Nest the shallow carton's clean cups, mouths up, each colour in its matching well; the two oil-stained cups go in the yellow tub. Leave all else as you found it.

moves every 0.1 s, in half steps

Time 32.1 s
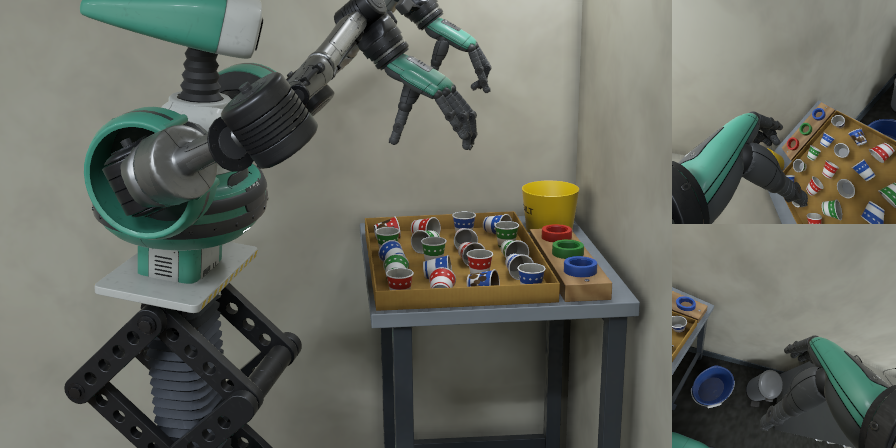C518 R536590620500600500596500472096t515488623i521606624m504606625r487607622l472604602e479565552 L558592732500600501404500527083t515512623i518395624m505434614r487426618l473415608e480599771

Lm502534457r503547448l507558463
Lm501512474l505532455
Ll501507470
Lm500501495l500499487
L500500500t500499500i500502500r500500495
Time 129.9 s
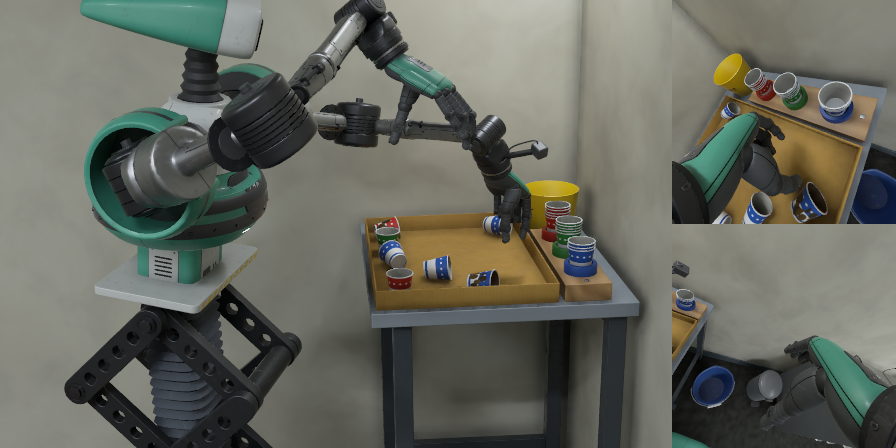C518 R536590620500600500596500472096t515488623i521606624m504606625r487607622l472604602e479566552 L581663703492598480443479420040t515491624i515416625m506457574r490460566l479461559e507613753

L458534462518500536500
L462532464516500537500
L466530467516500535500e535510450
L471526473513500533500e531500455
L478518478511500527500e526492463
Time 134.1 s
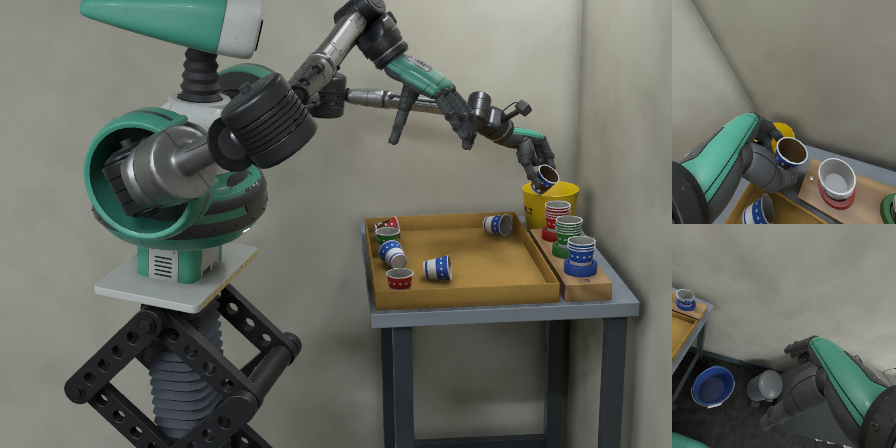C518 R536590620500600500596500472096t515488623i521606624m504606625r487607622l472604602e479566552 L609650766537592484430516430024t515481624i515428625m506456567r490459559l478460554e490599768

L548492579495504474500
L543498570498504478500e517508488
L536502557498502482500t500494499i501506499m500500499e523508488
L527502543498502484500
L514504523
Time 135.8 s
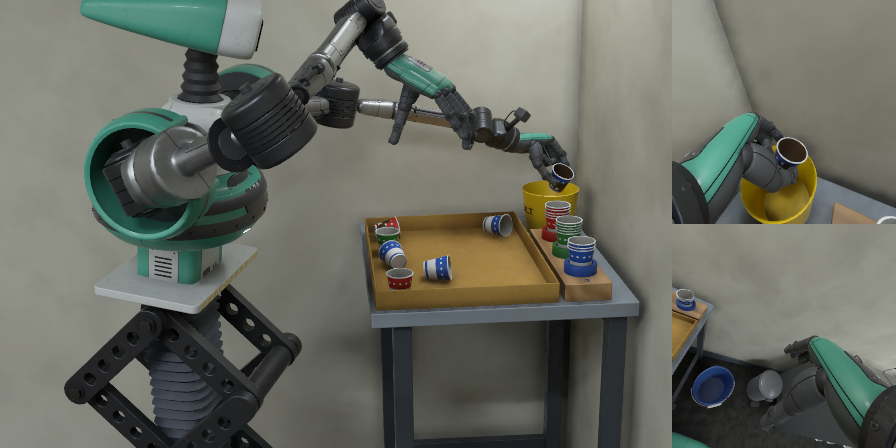C518 R536590620500600500596500472096t515488623i521606624m504606625r487607622l472604602e479566552 L620656782551584481431526432022t515480624i515429625m506456566r490459559l478460554e496604763

L500560500t500497500i500504500
L500550500t500499500i500501500
L500536500t500501500i500499500
L500518500t500501500i500498500
Lt500502500i500498500
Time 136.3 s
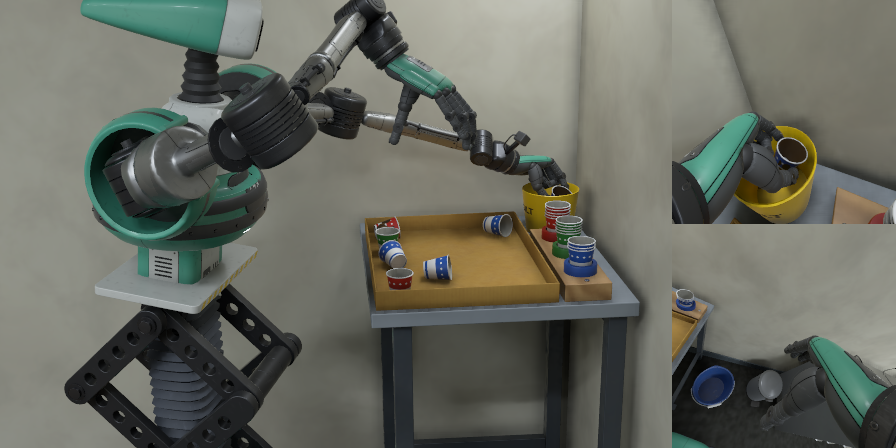C518 R536590620500600500596500472096t515488623i521606624m504606625r487607622l472604602e479566552 L620668782551584481431526432025t515481624i515428625m506456566r490459559l478460554e499609761

Lt500502500i500498500
Lt500505500i500494500m500500501r500500501l500500501
Lt500507500i500492500m500501504r500501503l500501502
Lt500505500m500500506r500501504l501502503
Lm500500506r500500504l501501503
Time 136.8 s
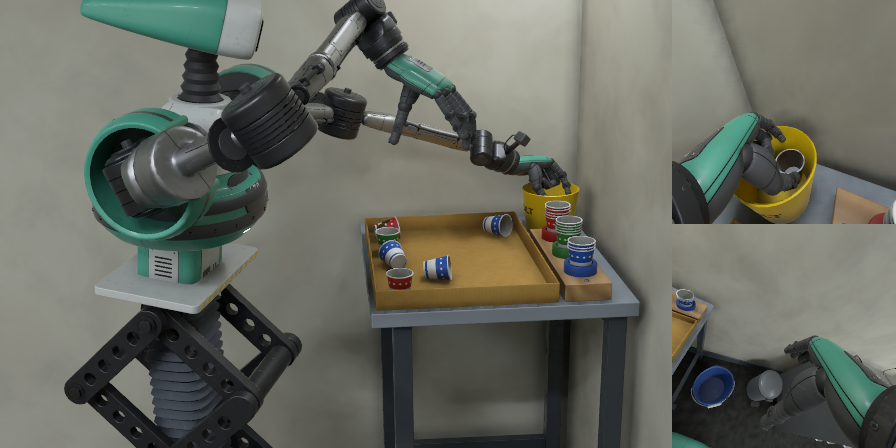C518 R536590620500600500596500472096t515488623i521606624m504606625r487607622l472604602e479566552 L620668782551584481431526432035t514488624i515419625m506456570r490460562l478461556e499609761

Lm500500504r500499503l501501502
L498496500t501501500i500498500r500500502l500500502
L490478503507496507500t501503500i500497500m500500501r500500502
L480456504516490514500i500497500l500500501
L468440501522486520500t500502500l500500501
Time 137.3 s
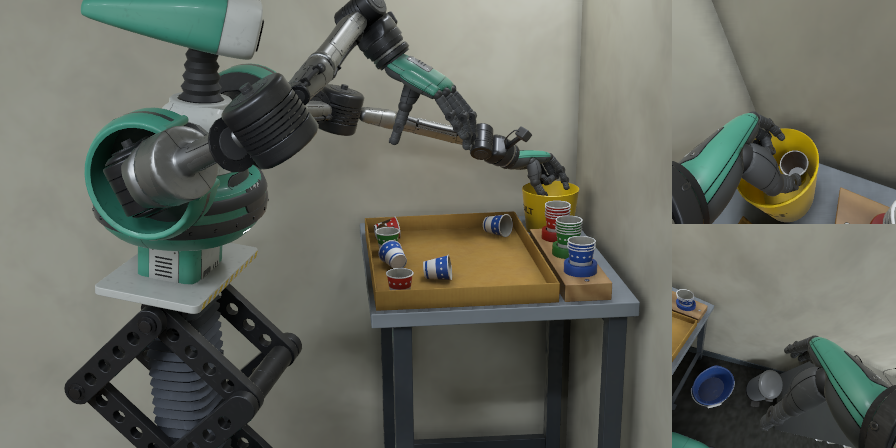C518 R537590620500600500596500472096t515488623i521606624m504606625r487607622l472604602e479566552 L618664783547587487432526431039t515490624i515416625m506456574r490460566l479461559e497606763

L457440496526484521500
L447456491529484523500
L440476484529484525500
L433498479527484525500
L431516475527484525500
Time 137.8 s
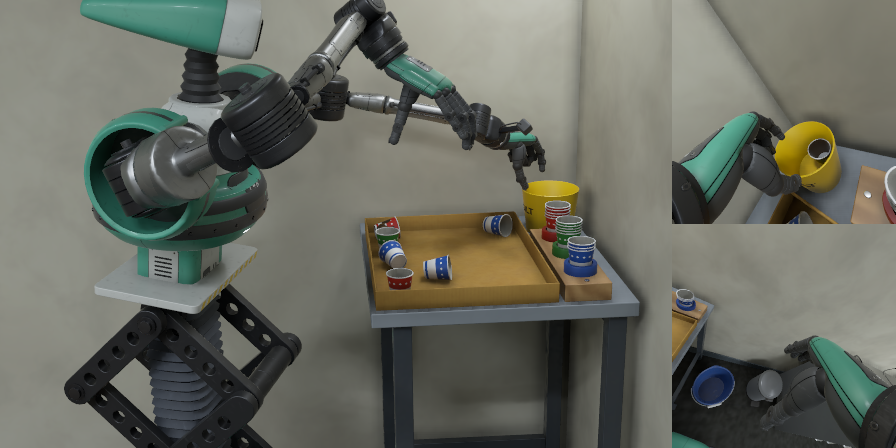C518 R536590620500600500596500472096t515488623i521606624m504606625r487607622l472604602e479566552 L603654781529594516437531429040t515491624i515415625m506456574r490459566l478461560e490600767

L433534473529484525500
L439548470529484525500
L451556469527482525500
L463560472527482525500
L475558476525486524500
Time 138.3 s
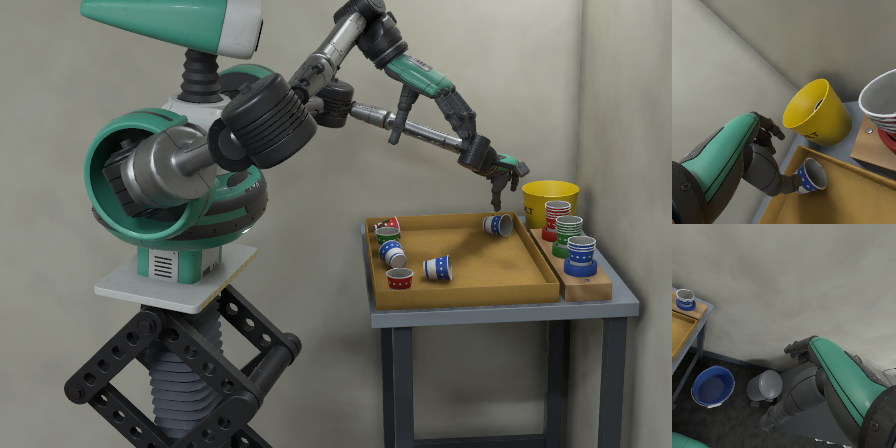C518 R536590620500600500596500472096t515488623i521606624m504606625r487607622l472604602e479566552 L588666775506591542441537428040t515491624i515415625m506456574r490459566l478461560e494604765

L484548482520488520500
L491528489511492513500
hold
hold
L500500500
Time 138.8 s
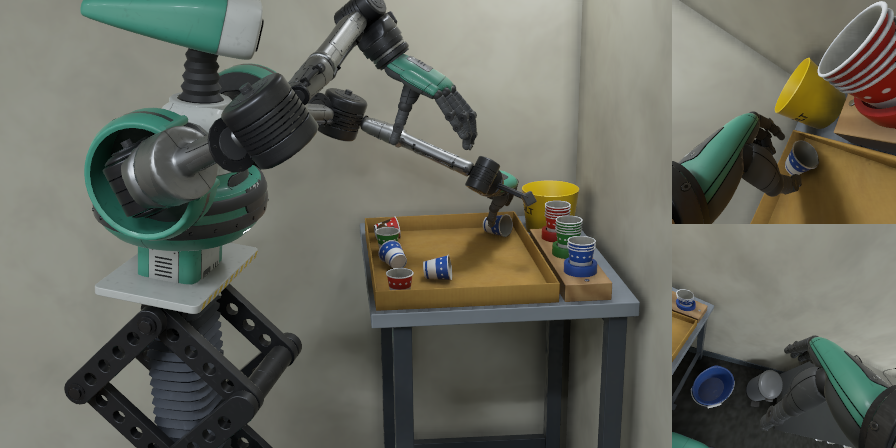C518 R536590620500600500596500472096t515488623i521606624m504606625r487607622l472604602e479566552 L585672773494586551442539428040t515491624i515415625m506456574r490459566l478461560e499609761

hold
hold
hold
L502510502502504500500
L507522505502506502500
L509530507
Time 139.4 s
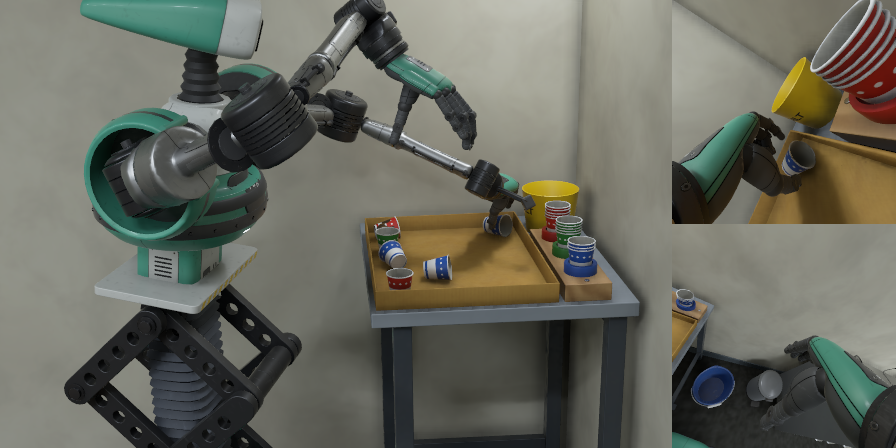C518 R536590620500600500596500472096t515488623i521606624m504606625r487607622l472604602e479566552 L586674773495586551440539430040t515491624i515415625m506456574r490459566l478461560e499610760

L509530509500502502500t500497500i500503500e513506489
L507526507t500491500i500509500
L505516506t500497500i500502500
L500510504t500494500i500505500m500500498r500500498l501499498
Lt500498500i500504500m500500501r500501500l501500500
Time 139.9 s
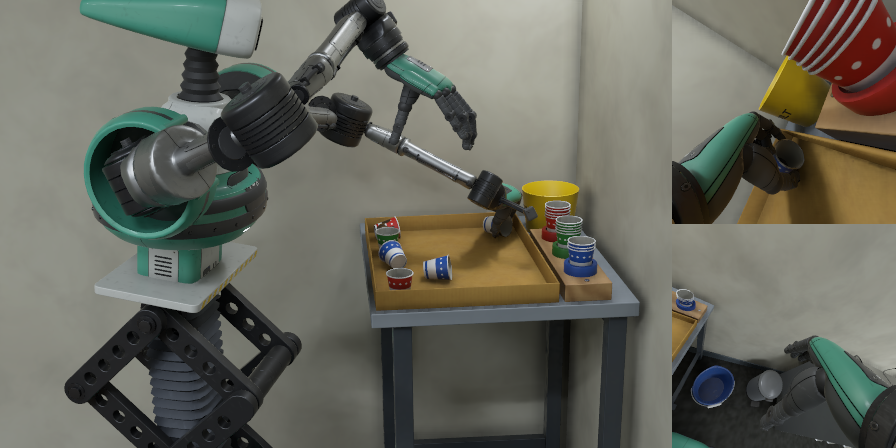C518 R536590620500600500596500472096t515488623i521606624m504606625r487607622l472604602e479566552 L588680775495586552439538431032t515486624i515420625m506456573r490459566l479461559e501612758

Lt500497500m500500501
Lt500497500i500504500r500500501l500500501
hold
Lt500495499i500505499m500500497r500500498l500499498
L500498498500500498500r500500497
L499490486493502495500t501494499i501506499m500500497l500500497
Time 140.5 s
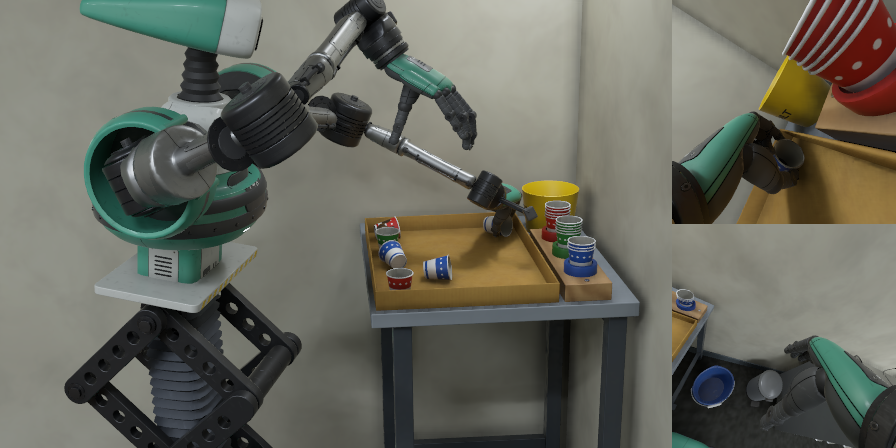C518 R536590620500600500596500472096t515488623i521606624m504606625r487607622l472604602e479565552 L588680775496586551439538431027t515483624i515425625m506456572r490460564l479460558e501612758

L497482474485504490500m500500497r500500497l500500498
L496472462478504482500m500500497r500500497l500500498
L495468452474506479500t500494500m500500497l500499498
L500462440469508477500
L503460433467508477500t500495500m500500498r500499498l500499498
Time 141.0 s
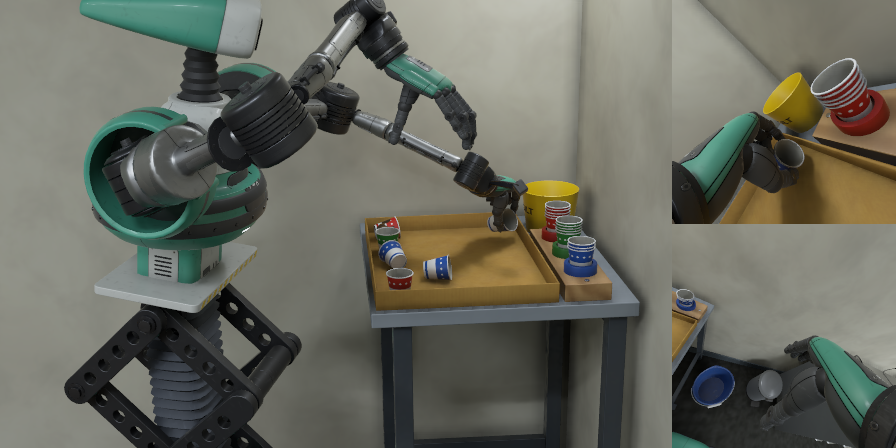C518 R536590620500600500596500472096t515488623i521606624m504606625r487607622l472604602e479565552 L588672761514594530441532426026t515482624i515425625m506456568r490460561l478460554e495606764

L509456427467506477500
L510456423469506477500
L514456418469508477500
L517456416467508477500
L519456414467508477500
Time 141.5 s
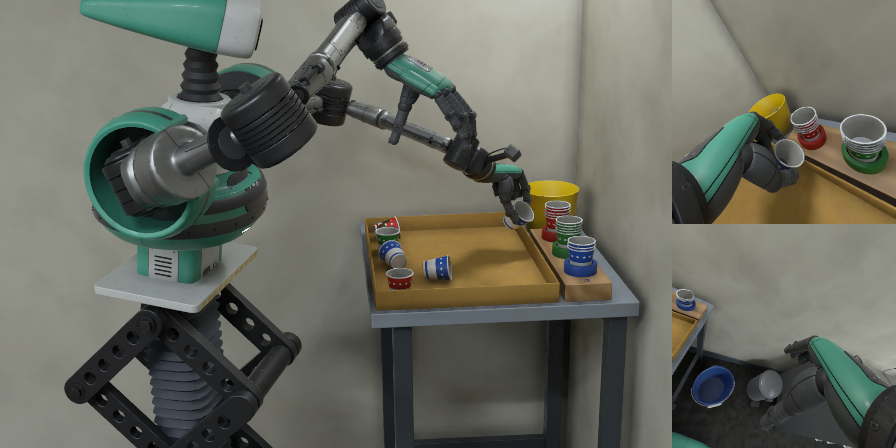C518 R536590620500600500596500472096t515488623i521606624m504606625r487607622l472604602e479565552 L592661739534594501442522421025t515481624i516426625m506456567r490459559l478459553e492602766

L521456413469508475500
L525460415469508475500
L528464417467508477500
L532468420467508477500t500495499i500505499r499499500
L535472426469506475500
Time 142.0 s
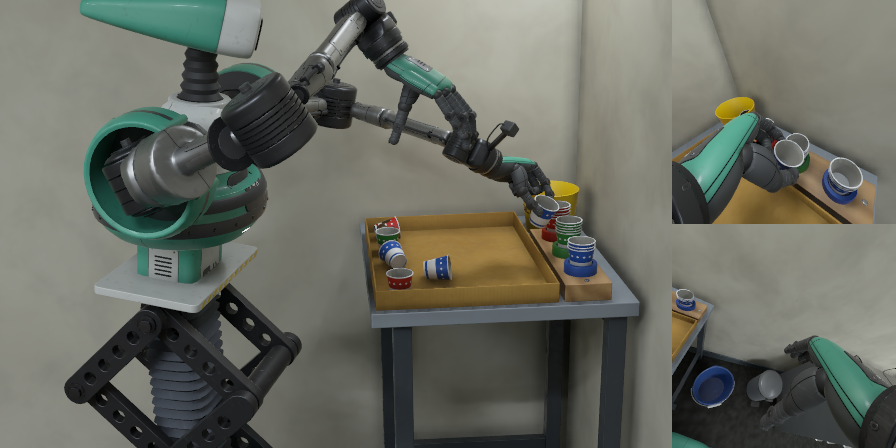C518 R536590620500600500596500472096t515488623i521606624m504606625r487607622l472604602e479565552 L600651716552581472440511420025t515481624i515427625m506456567r490459559l478459553e495604764

L535480432469506475500e521510486
L536488438467508475500
L537494446469508477500
L533502454472508479500
L531504465474506481500
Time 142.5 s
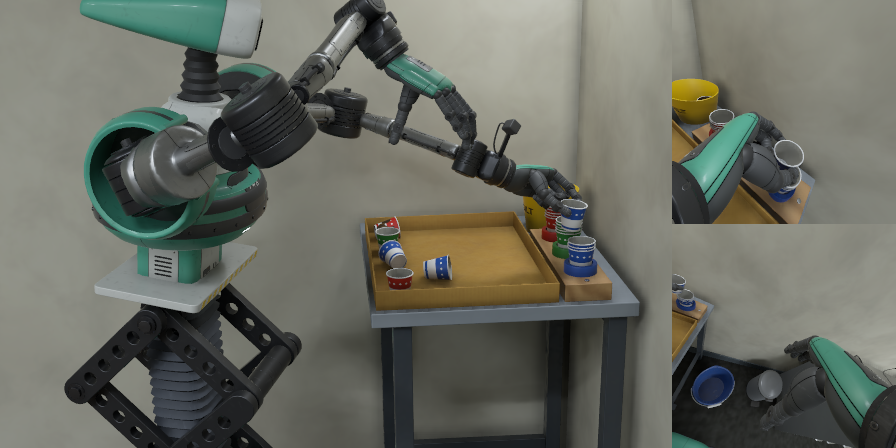C518 R536590620500600500596500472096t515488623i521606624m504606625r487607622l472604602e479565552 L610648700564558449437502423024t515481624i515427625m506456567r490458559l478459553e500608760

L524508475480504484500
L513506487489502489500
hold
hold
L498498500
hold
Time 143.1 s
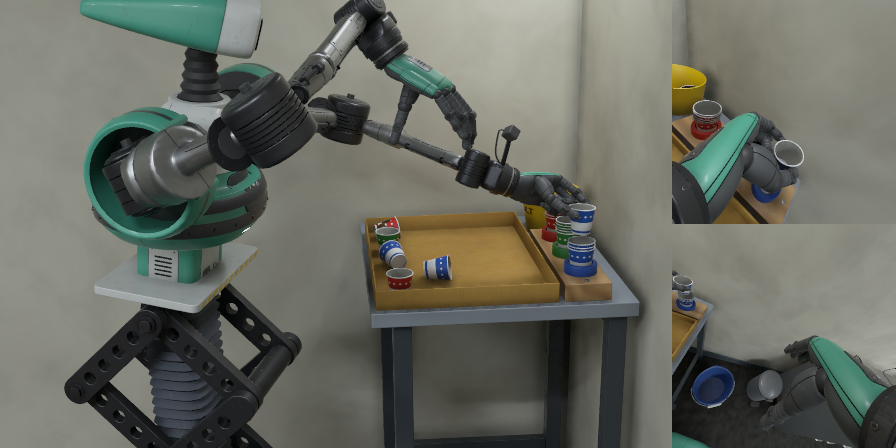C518 R536590620500600500596500472096t515488623i521606624m504606625r487607622l472604602e479565552 L612649697566550444436500423024t515481624i515427625m506456567r490458559l478459553e501611759

hold
L500510498
L500522496
L500538496
L500546500t500496500i500503500
L500546500t500499500i500501500
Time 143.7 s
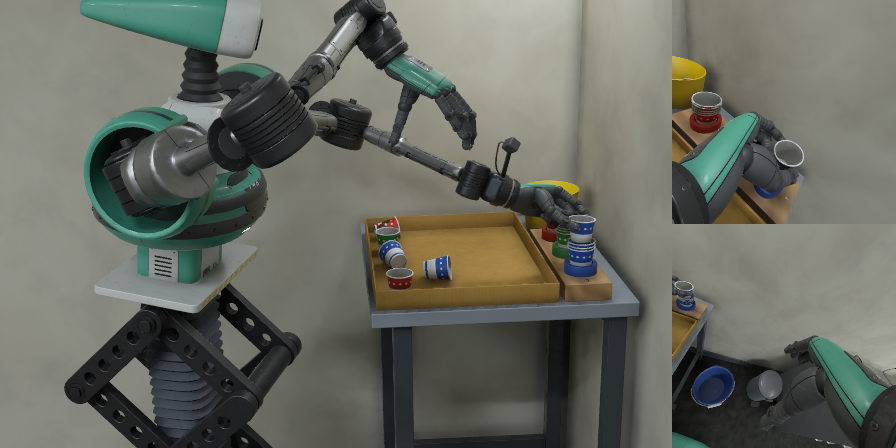C518 R536590620500600500596500472096t515488623i521606624m504606625r487607622l472604602e479566552 L612656697566550444436500423024t515480624i515427625m506456567r490458559l478459553e501614757

L500538500t500501500i500499500
L498522500t500502500i500499500
Lt500502500i500498500
Lt500503500i500498500
Lt500506500i500494500m500500501r500500501l500500501
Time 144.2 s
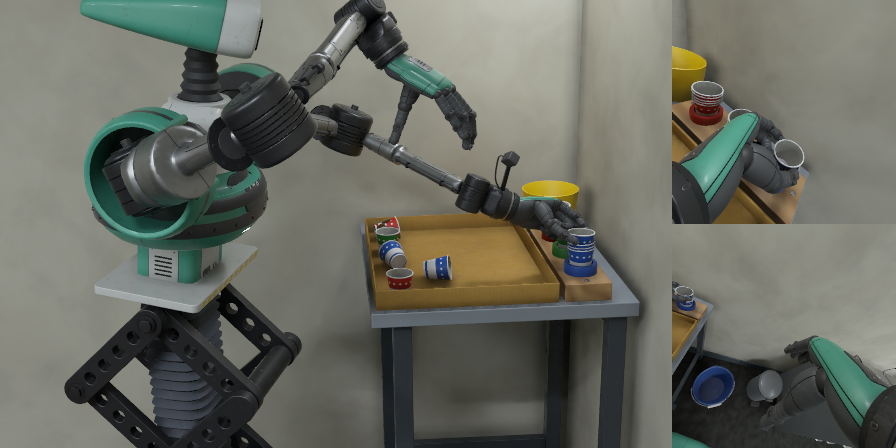C518 R536590620500600500596500472096t515488623i521606624m504606625r487607622l472604602e479565552 L612661697566550444436500423028t515483624i515424625m506456567r490458559l478459553e501617756

Lt500508500i500492500m500500504r500500502l501502503
Li500493500m500500506r500499503
Lm500500505r500499503l501501503
Lm500500503r500500502l500501502
L498498502t500497500i500502500m500500502r500502504l500500503
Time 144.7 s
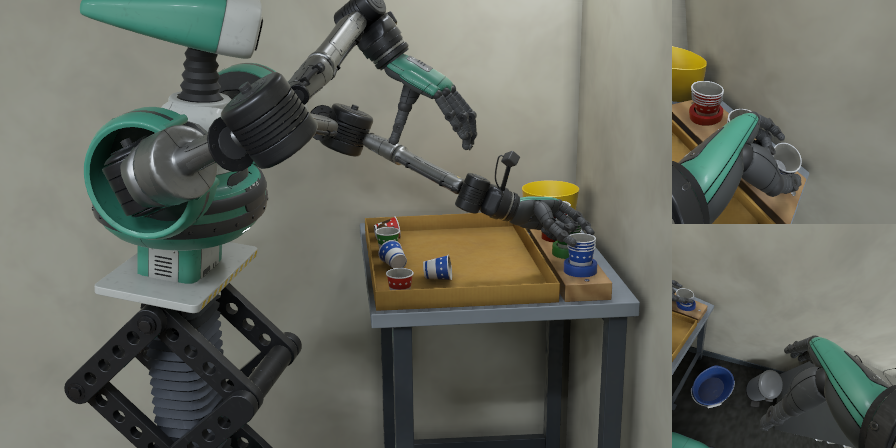C518 R536590620500600500596500472096t515488623i521606624m504606625r487607622l472604602e479565552 L612661697566550444436500423039t515491624i515416625m506456573r490458563l479461557e501617756

L485494508503496506500r500500502l500500502
L467490515503490514500r500500502
L450488525506486521500t500499500r500501501
L437488535509482525500r500501501
L428492546511480529500
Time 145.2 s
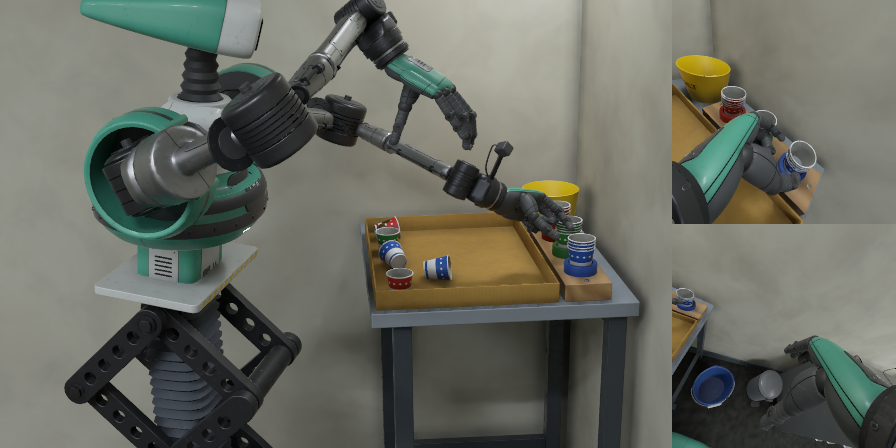C518 R536590620500600500596500472096t515488623i521606624m504606625r487607622l472604602e479566552 L602659702564561453444495417035t515488624i515418625m506456574r490460566l478461559e498611761

L423496554511480531500
L420498563511480533500
L418500567511478533500
L417504571511478533500
L417506575511478533500
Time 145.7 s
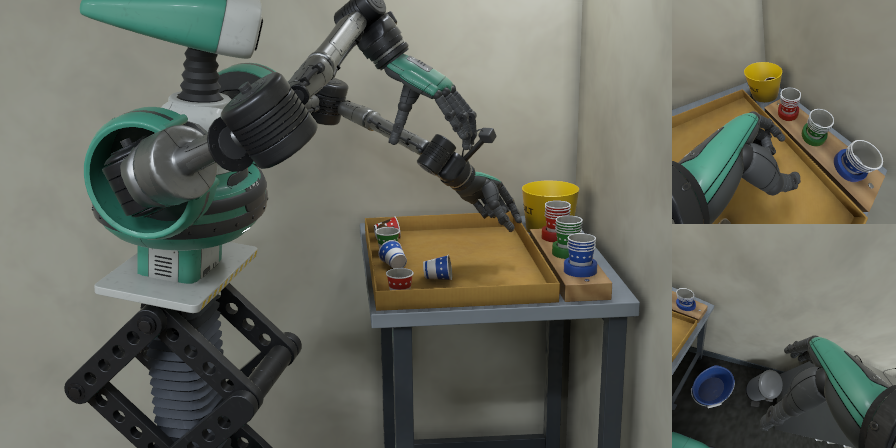C518 R536590620500600500596500472096t515488623i521606624m504606625r487607622l472604602e479566552 L579660722549583474465491407035t515488624i515418625m506456574r490460566l478461559e486599769

L419508577511478533500
L419510577509476533500
L419510577511476533500
L422510578512478535500
L424512578512478535500e467478509
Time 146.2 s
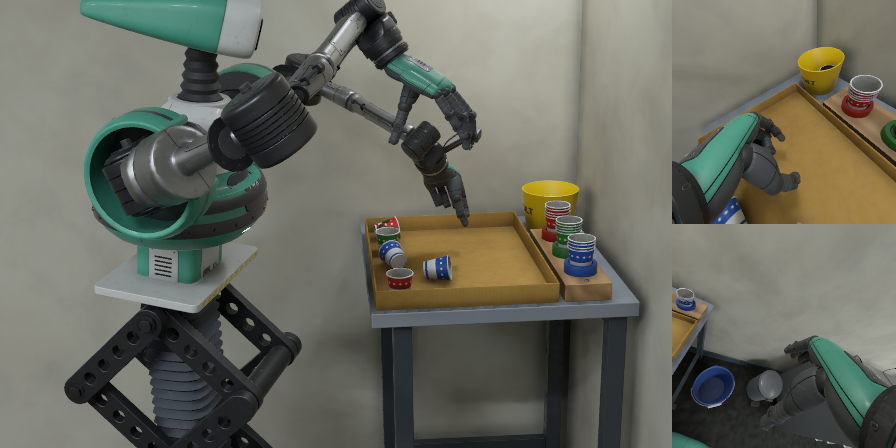C518 R536590620500600500596500472096t515488623i521606624m504606625r487607622l472604602e479566552 L560663740530595489485493401035t515488624i515418625m506456574r490460566l478461559e479591772

L424514578511478533500
L424516578511478533500
L424518580511476533500
L427518576511476533500
L431516571511478533500
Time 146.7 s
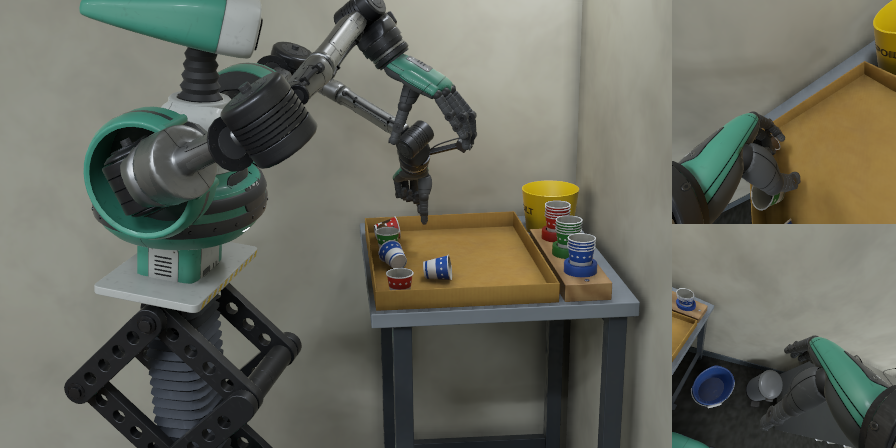C518 R536590620500600500596500472096t515488623i521606624m504606625r487607622l472604602e479565552 L539667762502600503506503400035t515488624i515418625m506456574r490460566l478461559e472585773

L438516565509480529500
L445516556509482527500
L456516545508484523500
L467514534506488517500
L482508518503494510500
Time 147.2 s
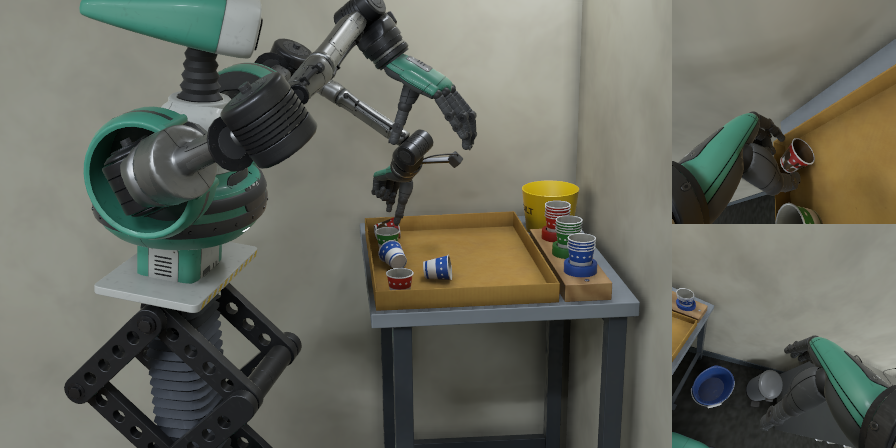C518 R536590620500600500596500472096t515488623i521606624m504606625r487607622l472604602e479565552 L525671776479597508520513403035t515488624i515418625m506456574r490460566l478461559e471584773

L493502507
hold
hold
hold
L500512500
L500524500
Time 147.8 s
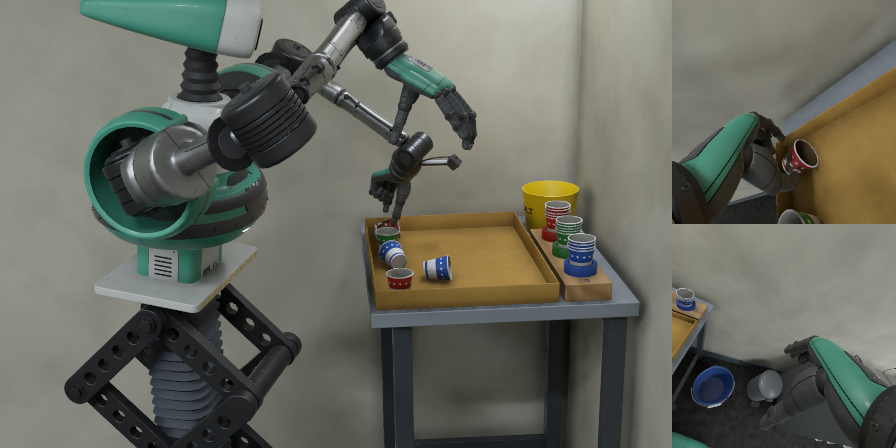C518 R536590620500600500596500472096t515488623i521606624m504606625r487607622l472604602e479565552 L524672777477597509520514403035t515488624i515418625m506456574r490460566l478461559e472585773

L498532502
L498532502t500498500i500503500
L500526502t500495500i500505500
L500518502i500505500
Lt500496500i500505500
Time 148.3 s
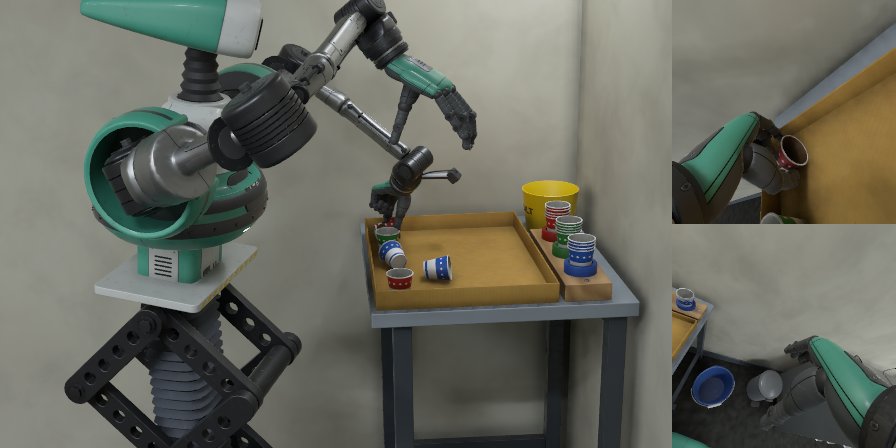C518 R536590620500600500596500472096t515488623i521606624m504606625r487607622l472604602e479565552 L524680777477597509520514403029t515484624i515423625m506456574r490460566l478461559e474588773

Lt500496500i500504500
Li500504500
Lt500499500i500501500
L500500500t500496500i501505500m500500498r500500498l501500498
Lm500500497r500500497
L502498500t500494499i500506499m500500497l501500497
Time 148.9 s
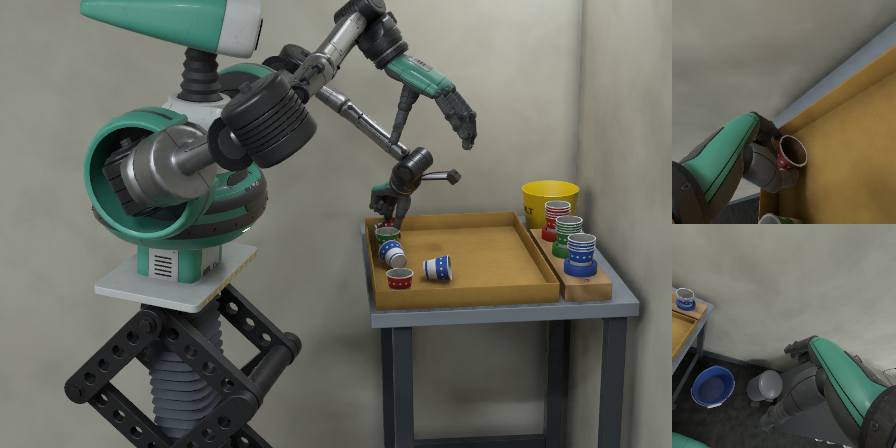C518 R536590620500600500596500472096t515488623i521606624m504606625r487607622l472604602e479565552 L524680777477597509520514403026t515482625i515426625m506456572r490460564l479461558e474588773

L516490500502504498500t500493499i500506499m500500497r500500497
L536482498502510498500m500500497r500500497l500500498
L554474498502514496500m500500497l500499498
L568468501501518494500t501494499m500500497r500499498
L581462506501522494500
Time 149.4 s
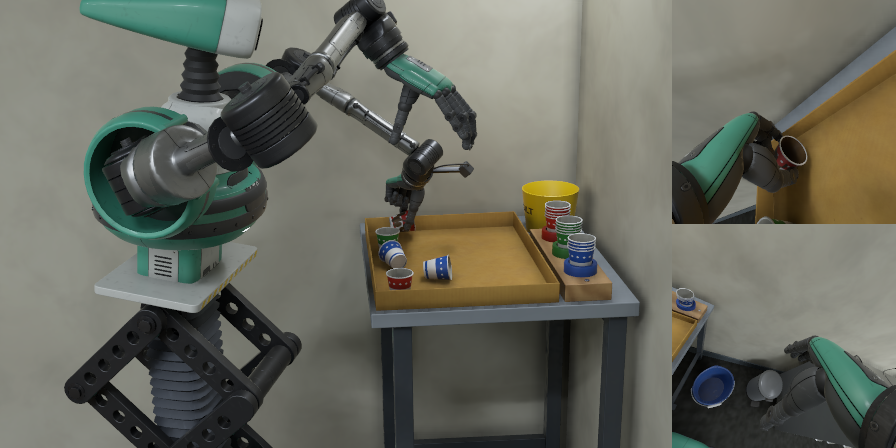C518 R536590620500600500596500472096t515488623i521606624m504606625r487607622l472604602e479565552 L534675777481597512511514402024t515481624i515426625m506456568r490459561l479460554e477590773

L589460507503524494500
L595458508503526492500
L602456510503530490500
L604456511503532490500
L604458511505532489500
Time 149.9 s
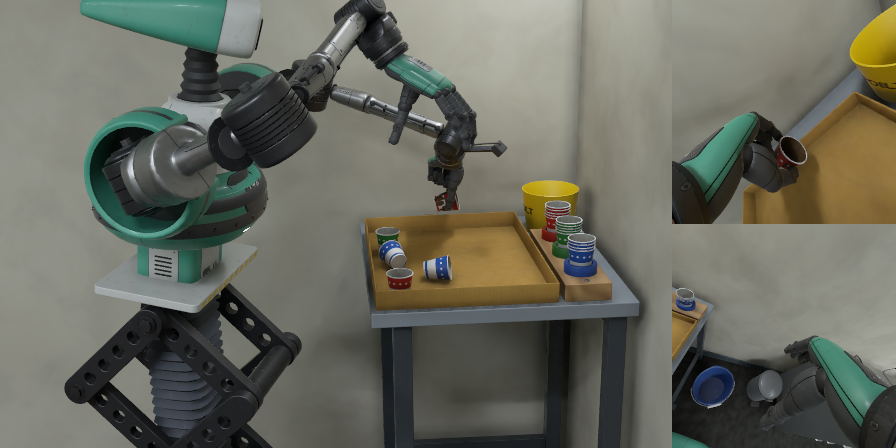C518 R536590620500600500596500472096t515488623i521606624m504606625r487607622l472604602e479565552 L561664780491598518487516402023t515480624i515427625m506456567r490459560l479460554e483595771

L604458513505530489500
L604460513503532490500
L604464513503532490500
L604468513503530490500
L602474514503528490500e545520473
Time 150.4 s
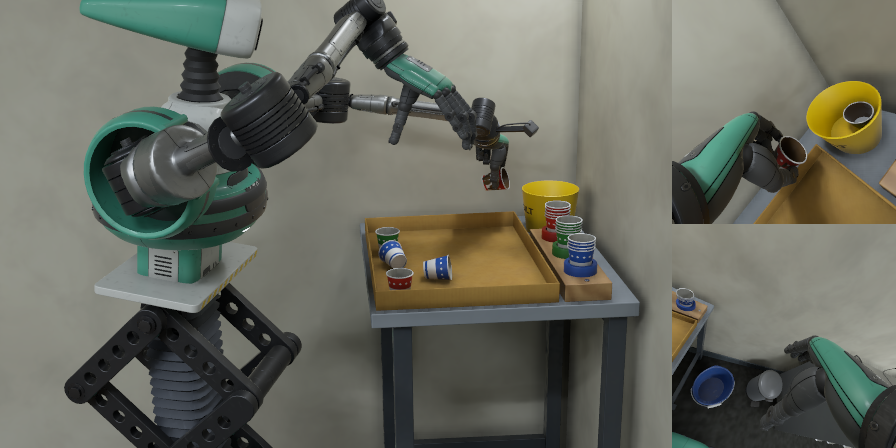C518 R536590620500600500596500472096t515488623i521606624m504606625r487607622l472604602e479565552 L588654783503598521463520410023t515480624i515427625m506456567r490459560l479460554e493603766

L598478514503526492500e547518467
L590484515505524491500e547516465
L578492514503520492500e543512465
L564498512503516492500t499496500i501506500r500499499l500499499
L549498509501512494500
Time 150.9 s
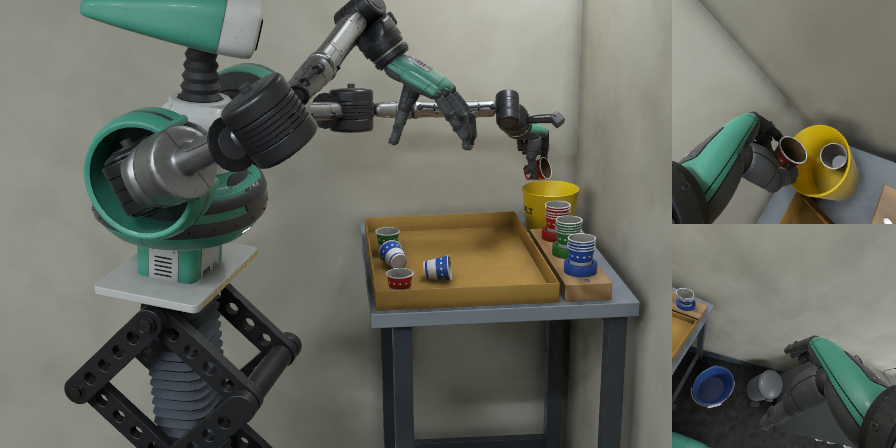C518 R536591620500600500596500472096t515488623i521606624m504606625r487607622l472604602e479566552 L611651787513597521447525419023t515480624i515428625m506456567r490459560l479460554e505607756

L529498505502508496500
Lt500494499
L500500500t500495499i500503499m500500501l500501501
Lt500496499i500502499r500501501
Lt500498500m500500502r500501502l501501502
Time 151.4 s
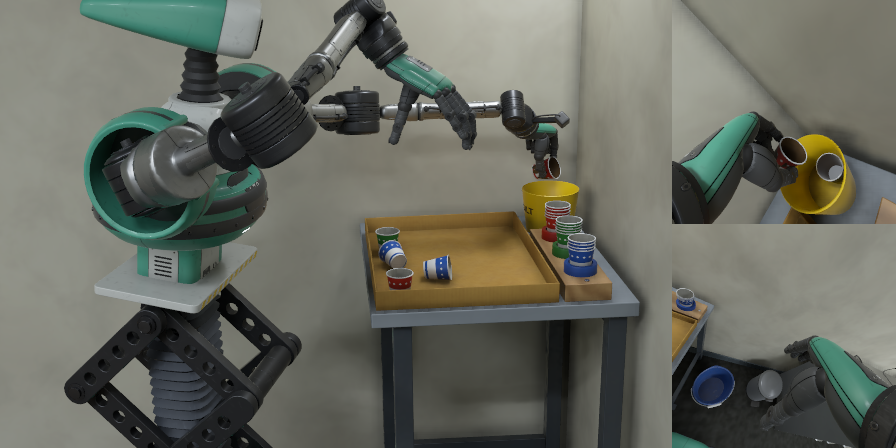C518 R536590620500600500596500472096t515488623i521606624m504606625r487607622l472604602e479566552 L615651787515597521445526421022t515480624i515428625m506456567r490458559l478460554e508607754

Lm500500503r500501503l501500502
Lt501495500i501505500m500500502r500500501
Lt501493499i501506499m500500499l500499500
L498500500r500500498l500500499
L496508504t500496499i500504499
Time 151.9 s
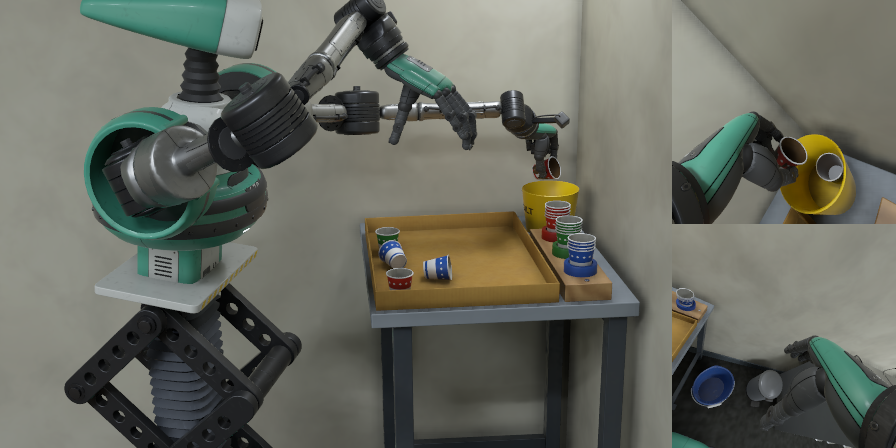C518 R536590620500600500596500472096t515488623i521606624m504606625r487607622l472604602e479566552 L615651787515597521445526421022t515479624i515428625m506456568r490459561l479460555e507607754

L495518507i500503500r500500499
L497534506t501497500m500500501r500500501l500500501
L498546502t501496500
L500556500t500497500
L502558500t500498500i500502500
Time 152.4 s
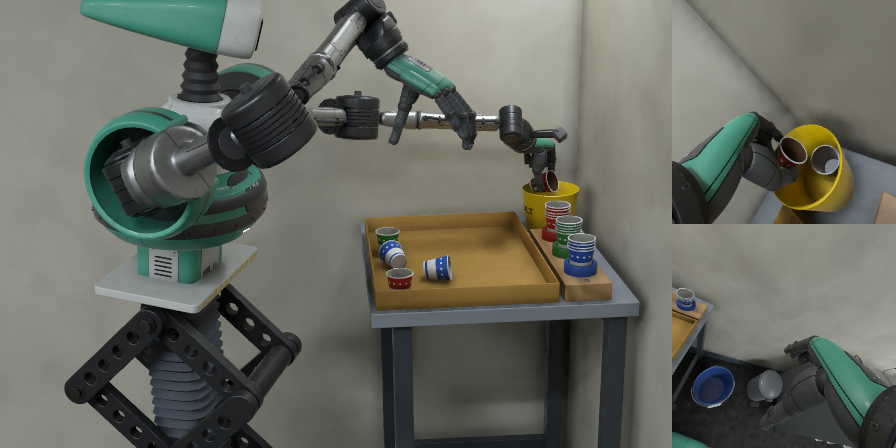C518 R536590620500600500596500472096t515488623i521606624m504606625r487607622l472604602e479566552 L614661788515597521445526421022t515479625i515428626m506456569r490459561l478460556e507610753

L502550498t500499500i500501500
L500534500t500501500i500499500
L498518500t500501500i500499500
Lt500502500i500498500
Lt500503500i500497500
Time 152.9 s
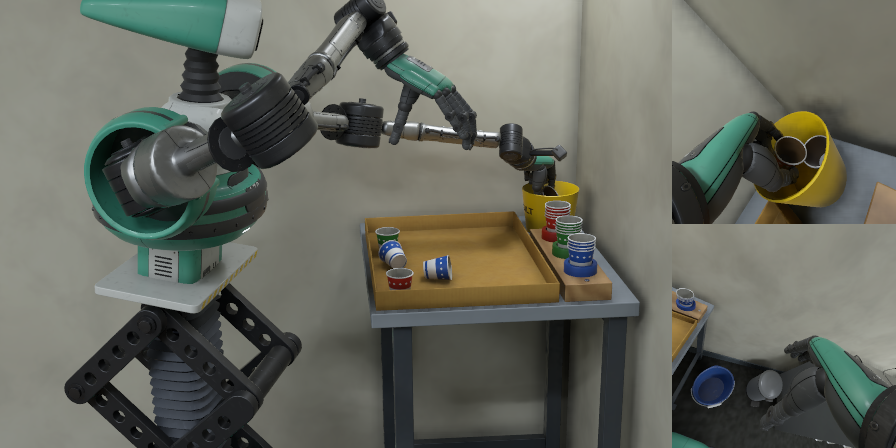C518 R536590620500600500596500472096t515488623i521606624m504606625r487607622l472604602e479566552 L614669788515597521445526421025t515481625i515426626m506456569r490459561l478460556e508613751

L500498500t500506500i500494500
Lt500507500i500492500m500500503r500500502l500500502
Li500494500m500500504
Lm500500504
L500496500r500500502l500500501
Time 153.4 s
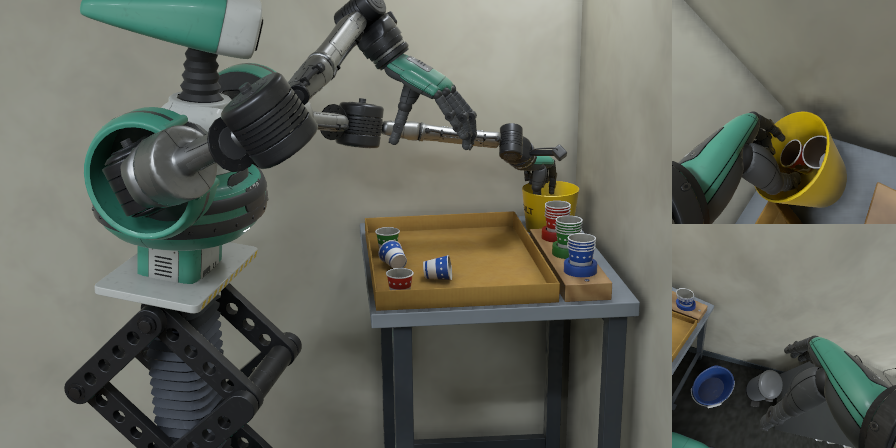C518 R536590620500600500596500472096t515488623i521606624m504606625r487607622l472604602e479566552 L614669788515597521445526421036t515489625i515418626m506456572r490459563l478460558e509613751

L500478500500500504500t500503500i500497500m500500502
L498456502501500508500l500500501
L488442499499502510500r500501501
L475438495499502514500
L456444486500502516500l501501501
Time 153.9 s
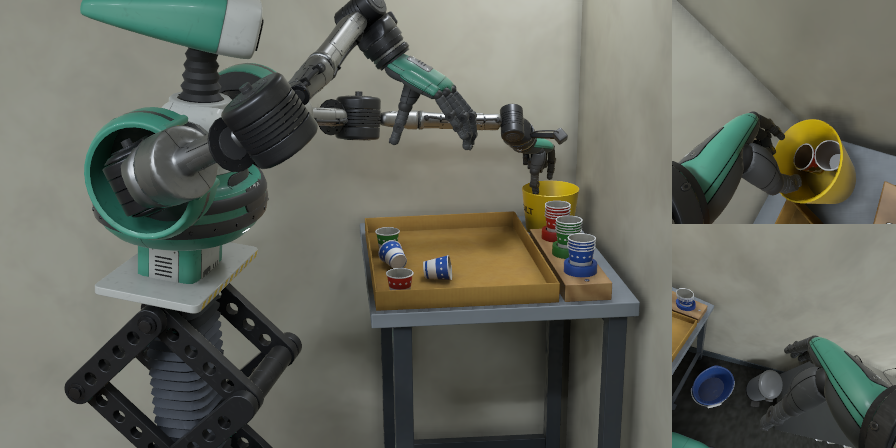C518 R536590620500600500596500472096t515488623i521606624m504606625r487607622l472604602e479566552 L611658788508597521442522421040t515491625i515415626m506456574r490460565l478460559e507609754

L437458478500502516500r500500501
L417476470499502514500
L404488466499502514500
L398498462500500516500
L395506459500500516500
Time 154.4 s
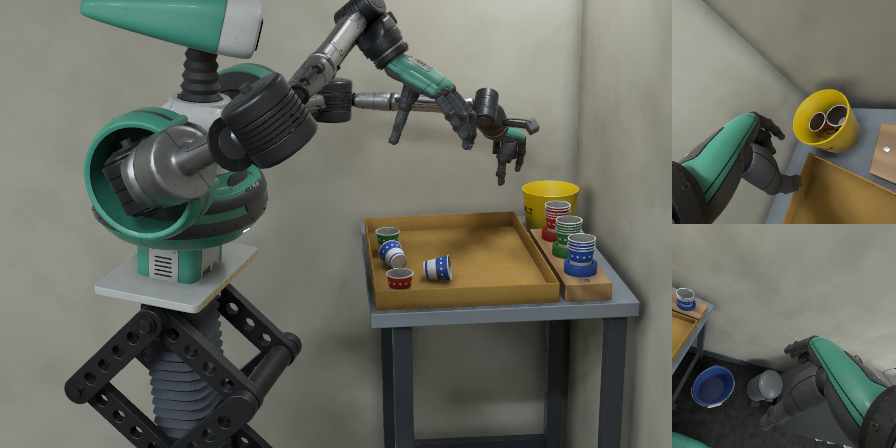C518 R536590620500600500596500472096t515488623i521606624m504606625r487607622l472604602e479566552 L589652780496597522439515422041t515492625i515415626m506456574r490460566l479461560e492601767

L395516457500500516500
L395522459499502514500
L395526459497502514500
L395526459497500514500e449464513
L397530458499500514500
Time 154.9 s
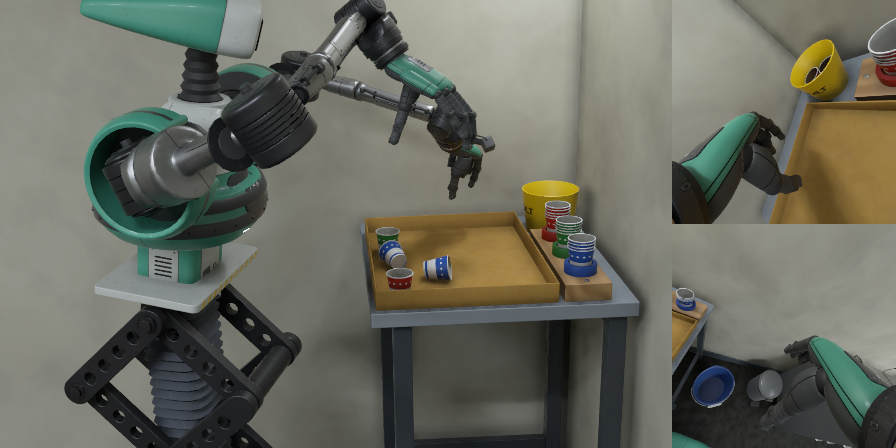C518 R536590620500600500596500472096t515488623i521606624m504606625r487607622l472604602e479566552 L562657770485596522436508423041t515492625i515415626m506456574r490460566l479461560e476589773

L399532458499500512500
L397532458499500510500
L397532458499500510500
L403530460499500510500
L410528463499500508500
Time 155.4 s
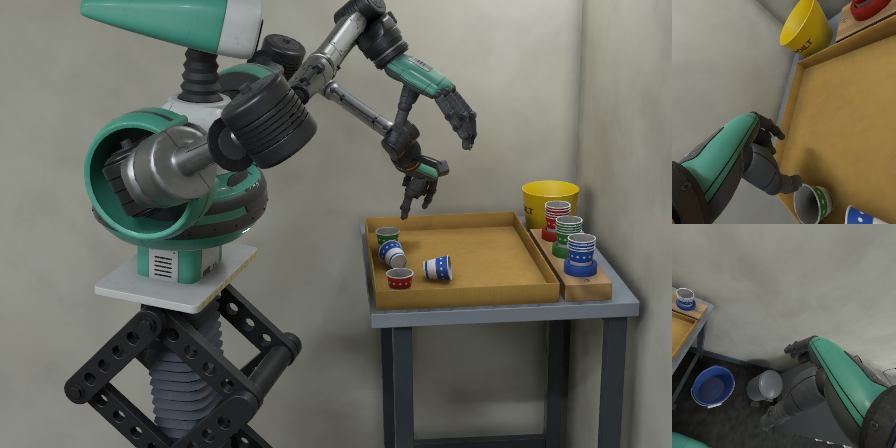C518 R536590620500600500596500472096t515488623i521606624m504606625r487607622l472604602e479566552 L535665759477595523435503424041t515492625i515415626m506456574r490460566l479461560e466581773

L422524468499500506500
L437518474
L462510486
L485504495
L498502498500500502500
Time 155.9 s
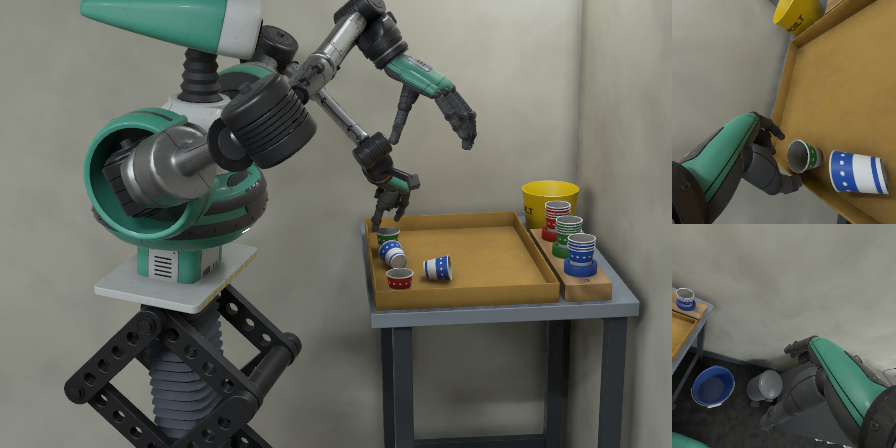C518 R536590620500600500596500472096t515488623i521606624m504606625r487607622l472604602e479566552 L521668754475594522435501424041t515492625i515415626m506456574r490460566l479461560e463577773

hold
hold
hold
L502512500
L502524498t500499500i500501500
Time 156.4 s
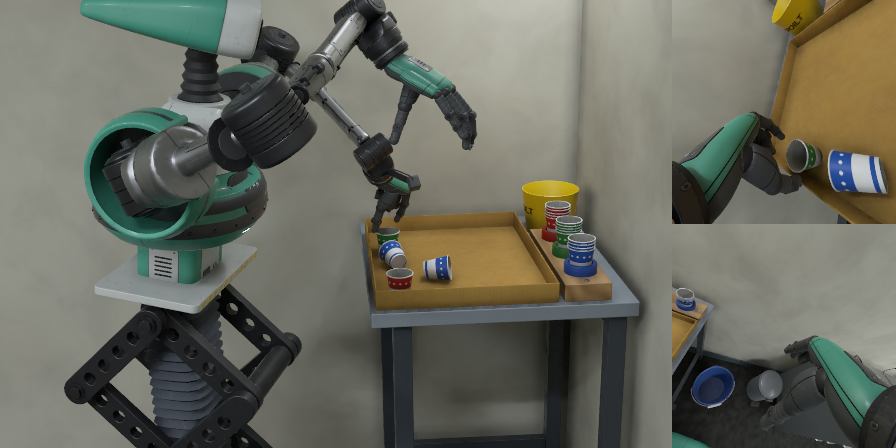C518 R536590620500600500596500472096t515488623i521606624m504606625r487607622l472604602e479566552 L521669754474594522435500424041t515492625i515415626m506456574r490460566l479461560e464578773

L500528498t500493500i500507500
L500522500t500490500i500510500
L500512500t500495500i500506500
Lt500496499i500504499m500500499r500500499l500500499
Lt501495499i501505499m500500497r500500497l500500497
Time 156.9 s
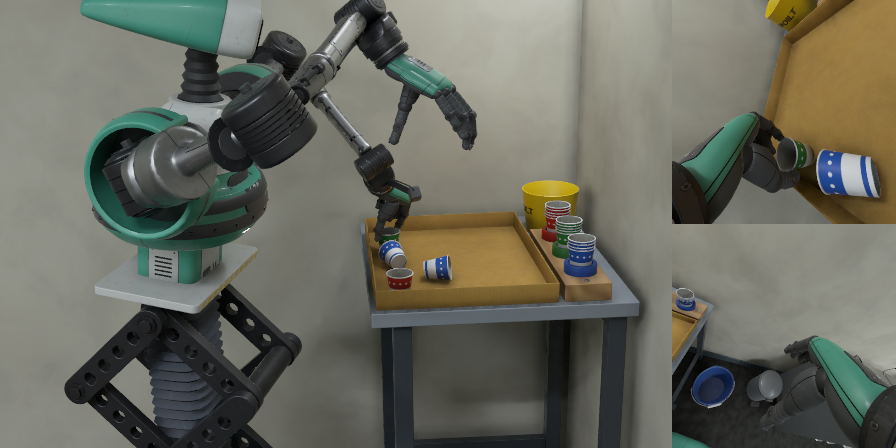C518 R536590620500600500596500472096t515488623i521606624m504606625r487607622l472604602e479566552 L521674753474594522435500424029t515484625i515423626m506456574r490460566l479461559e467580773

L500500500t501494499i501506499
Lm500500497r500500497l501500497
Lm500500497r500500497l501499498
L502498500t499495500i500505500m500500497l500499498
L519490492500502500500i500506500m500500497r499499498l500499498
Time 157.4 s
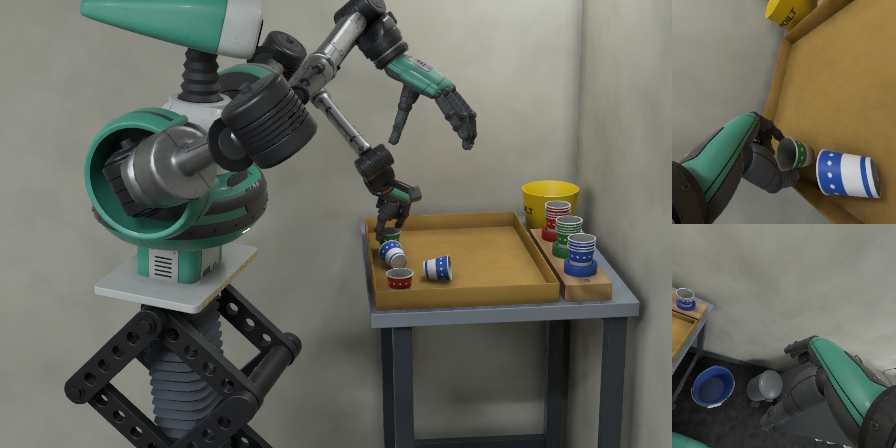C518 R536590620500600500596500472096t515488623i521606624m504606625r487607622l472604602e479566552 L522674753474594522435500424027t515482624i515425625m506456569r491460561l479460555e467580773

L539482486500506500500t500494500m500500497r499499498
L560474480500508500500
L574468472498510500500
L585464469498514500500
L591460466500516500500r500499499
